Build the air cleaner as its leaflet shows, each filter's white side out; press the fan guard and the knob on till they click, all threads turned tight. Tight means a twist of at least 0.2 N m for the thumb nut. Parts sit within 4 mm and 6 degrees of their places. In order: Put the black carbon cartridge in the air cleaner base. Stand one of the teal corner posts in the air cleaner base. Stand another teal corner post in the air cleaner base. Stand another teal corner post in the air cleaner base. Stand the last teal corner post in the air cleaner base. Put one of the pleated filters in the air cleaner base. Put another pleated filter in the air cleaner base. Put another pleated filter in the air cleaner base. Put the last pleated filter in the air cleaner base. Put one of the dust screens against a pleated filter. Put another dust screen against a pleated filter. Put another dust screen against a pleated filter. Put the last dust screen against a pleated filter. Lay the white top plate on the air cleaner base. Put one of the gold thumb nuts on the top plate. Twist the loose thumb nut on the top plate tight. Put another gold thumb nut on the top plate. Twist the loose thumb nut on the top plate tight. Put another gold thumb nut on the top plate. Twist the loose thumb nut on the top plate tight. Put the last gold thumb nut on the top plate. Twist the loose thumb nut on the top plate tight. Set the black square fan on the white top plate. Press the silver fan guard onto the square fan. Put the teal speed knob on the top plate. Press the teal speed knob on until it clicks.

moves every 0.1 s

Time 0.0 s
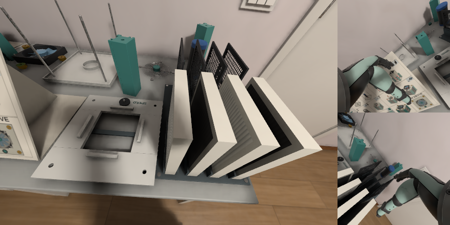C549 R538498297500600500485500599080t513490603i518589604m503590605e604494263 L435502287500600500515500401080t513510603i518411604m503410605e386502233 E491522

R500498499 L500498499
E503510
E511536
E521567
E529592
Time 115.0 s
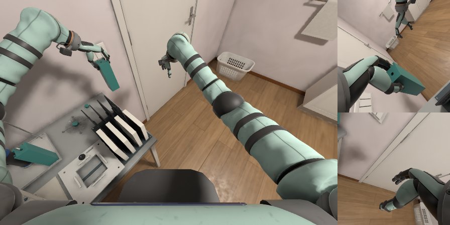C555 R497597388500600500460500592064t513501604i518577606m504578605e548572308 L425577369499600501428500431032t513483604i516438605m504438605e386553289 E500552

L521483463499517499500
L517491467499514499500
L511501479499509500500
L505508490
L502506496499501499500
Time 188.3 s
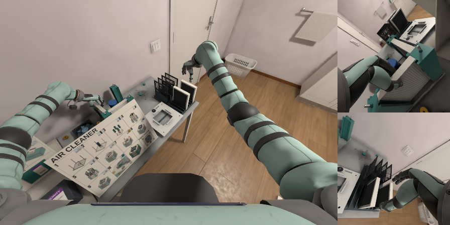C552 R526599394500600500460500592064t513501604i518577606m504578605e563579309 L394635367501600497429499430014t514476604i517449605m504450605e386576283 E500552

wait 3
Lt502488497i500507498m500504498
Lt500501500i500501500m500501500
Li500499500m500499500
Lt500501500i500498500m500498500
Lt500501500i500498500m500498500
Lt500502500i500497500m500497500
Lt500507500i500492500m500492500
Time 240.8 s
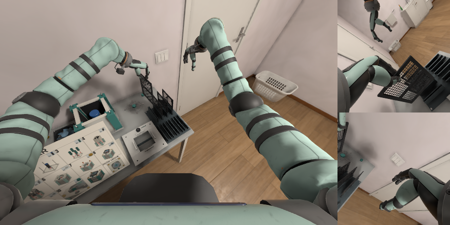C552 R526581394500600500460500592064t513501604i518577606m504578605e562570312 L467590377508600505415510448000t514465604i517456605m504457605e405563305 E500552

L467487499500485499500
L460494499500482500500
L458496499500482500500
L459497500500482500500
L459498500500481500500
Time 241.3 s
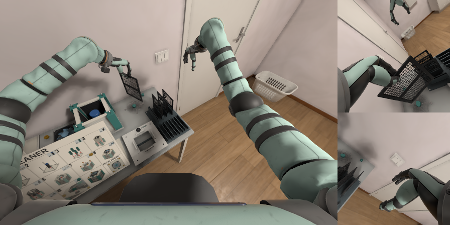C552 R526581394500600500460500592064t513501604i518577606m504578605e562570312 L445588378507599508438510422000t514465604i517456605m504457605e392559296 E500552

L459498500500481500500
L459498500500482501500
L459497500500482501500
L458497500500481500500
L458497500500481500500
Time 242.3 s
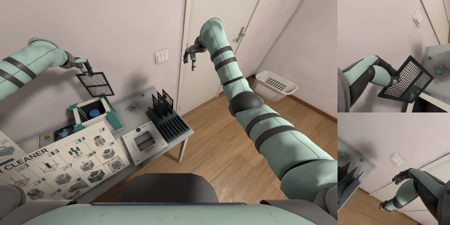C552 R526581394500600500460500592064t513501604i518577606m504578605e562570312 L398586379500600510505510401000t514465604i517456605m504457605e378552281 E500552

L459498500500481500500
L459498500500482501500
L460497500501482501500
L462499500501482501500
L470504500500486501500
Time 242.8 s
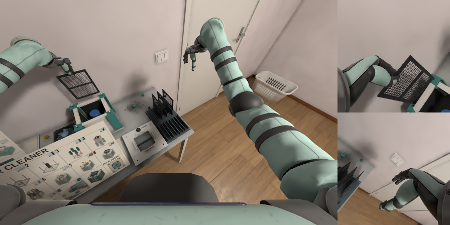C552 R526581394500600500460500592064t513501604i518577606m504578605e562570312 L377587380497599510535510407000t514465604i517456605m504457605e377551280 E500552

L480508500500490501500
L491508499
L498506498
L501502498
L502499499
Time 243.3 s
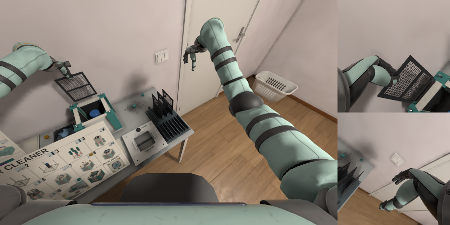C552 R526581394500600500460500592064t513501604i518577606m504578605e562570312 L371591380495599509543510410000t514465604i517456605m504457605e377553280 E500552

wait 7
L502497498
hold
hold
hold
L502500498500499500500
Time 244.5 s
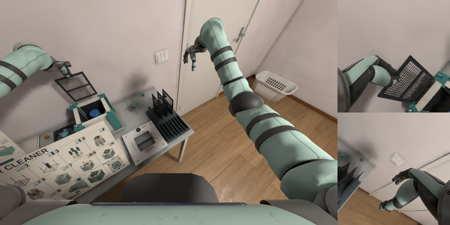C552 R526581394500600500460500592064t513501604i518577606m504578605e562570312 L371591380495599509543510410000t514465604i517456605m504457605e377553280 E500552

L502502498500499501500
L501503498
L501504498500499501500
L501504498500499501500
L501503499
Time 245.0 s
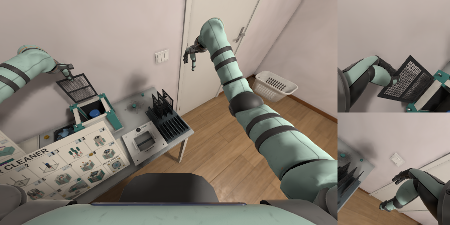C552 R526581394500600500460500592064t513501604i518577606m504578605e562570312 L371594379494599509545511411000t514465604i517456605m504457605e377554280 E500552

L501501499500500501500
hold
hold
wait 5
L502500499
L502502499
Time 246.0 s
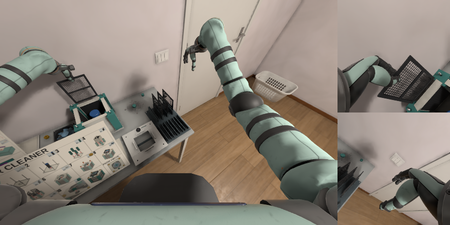C552 R526581394500600500460500592064t513501604i518577606m504578605e562570312 L371595380493599509545511411000t514465604i517456605m504457605e377554280 E500552

L501503499
L501503499
L501502499
L501501498
hold
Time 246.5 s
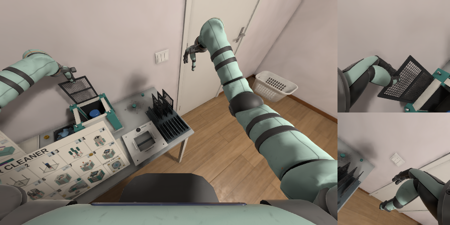C552 R526581394500600500460500592064t513501604i518577606m504578605e562570312 L371597380493599509545511411000t514465604i517456605m504457605e378555280 E500552

L501498499
L501498499
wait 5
L502500498
L502502498
L501506499501500500500
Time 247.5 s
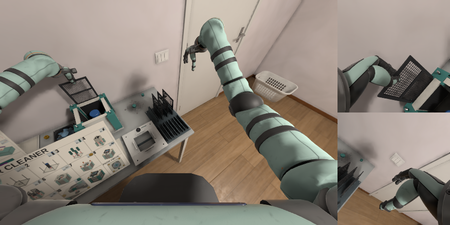C552 R526581394500600500460500592064t513501604i518577606m504578605e562570312 L371598379493599509545511411000t514465604i517456605m504457605e378556280 E500552

L501512499
L501519498
L501524498
L501529498e504512503
L501532499e506513504
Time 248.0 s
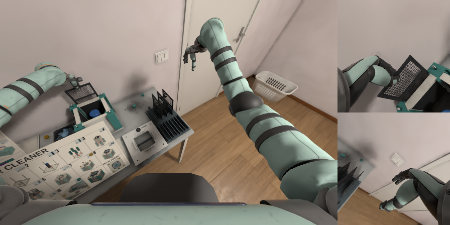C552 R526581394500600500460500592064t513501604i518577606m504578605e562570312 L371611379493599509545512411000t514465604i517456605m504457605e379561280 E500552

L502533499
L501532498
L501529498
L501522499
L501513499
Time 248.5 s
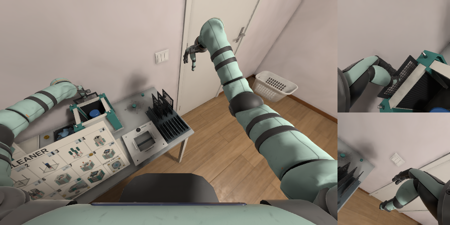C552 R526581394500600500460500592064t513501604i518577606m504578605e562570312 L371627379493599509545511411000t514465604i517456605m504457605e382569282 E500552

L502505499
L501501499
hold
hold
hold
Lt501508500i500501500m500501500
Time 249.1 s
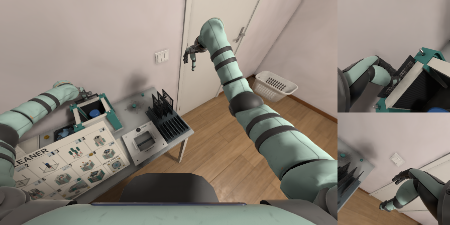C552 R526581394500600500460500592064t513501604i518577606m504578605e562570312 L371630380493599510545512411000t514465604i517456605m504457605e383570282 E500552

Lt503513502i500501500m500501500
Lt506519503i500501500m500499500
Lt507518502i500500499m500499500
L502499498t507518501i500499500
Lt504517500
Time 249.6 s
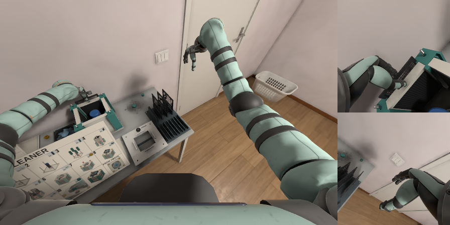C552 R526581394500600500460500592064t513501604i518577606m504578605e562570313 L371630380493599510545512411015t521484606i517455605m504457605e383570283 E500552

Lt498517499
Lt493516499i500501500m500501500
Lt492515498
Lt496510498
Lt501506500
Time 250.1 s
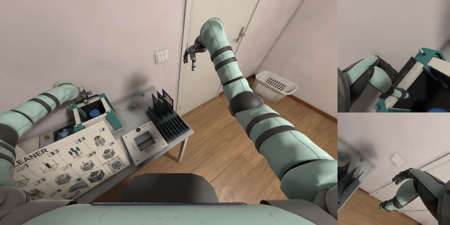C552 R526581394500600500460500592064t513501604i518577606m504578605e562570312 L371630380493599510545512411034t515504604i517456606m504457605e383570282 E500552

Lt503501501
hold
L501499499
L501501499
L501504498t500499500
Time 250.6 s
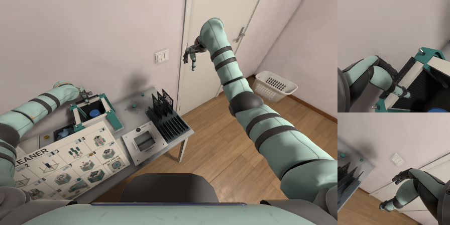C552 R526581394500600500460500592064t513501604i518577606m504578605e562570312 L371631380493599510545512411034t518504605i517456606m504457605e383571282 E500552

L501507498
L501508499
L501507499
L502505498
L501503498
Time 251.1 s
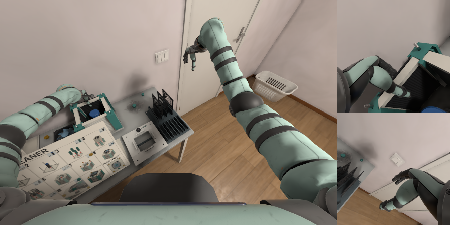C552 R526581394500600500460500592064t513501604i518577606m504578605e562570312 L371636380493599510545512411033t518503605i517456605m504457605e385573283 E500552

L500499500t500501500
L500495501
L499487502t500502500
L499480501
L501479500
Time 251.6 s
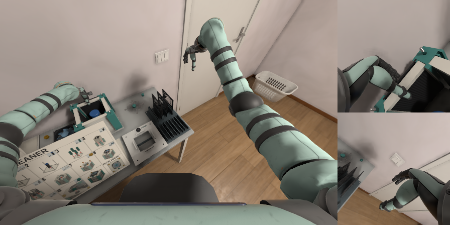C552 R526581394500600500460500592064t513501604i518577606m504578605e562570312 L370631381493599510545512411036t517505605i517456605m504457605e384571283 E500552

L501482499
L501489499
hold
hold
hold
L502493498500501500500
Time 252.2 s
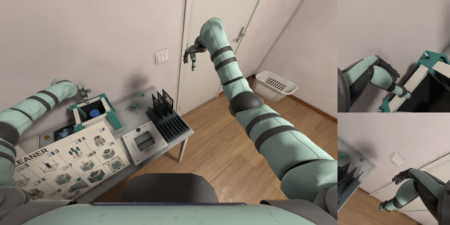C552 R526581394500600500460500592064t513501604i518577606m504578605e562570312 L370628381493599510545512411035t517505605i517456605m504457605e383569283 E500552

L505487498500502500500
L513483497500505500500
L522483496500510500500
L531488495500514500500
L537494494500517500500e496495496
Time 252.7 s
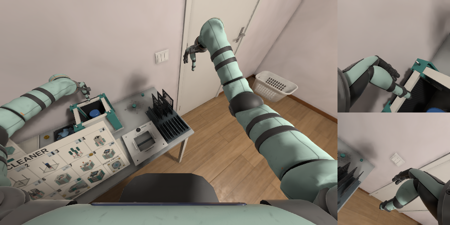C552 R526581394500600500460500592064t513501604i518577606m504578605e562570312 L377621380494599510534512407035t518505605i517456605m504457605e380566280 E500552

L540497494500519499500
L541497494500519499500
L541497494500519499500
L542497494499519499500
L542497494499519499500
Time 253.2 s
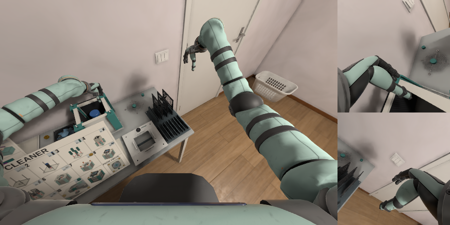C552 R526581394500600500460500592064t513501604i518577606m504578605e562570312 L399621378498599512500512401035t518505605i517456605m504457605e379565280 E500552

L542497494500519499500
L541497494500519499500
L541497494500519500500
L541496494500519500500
L541496494499519499500
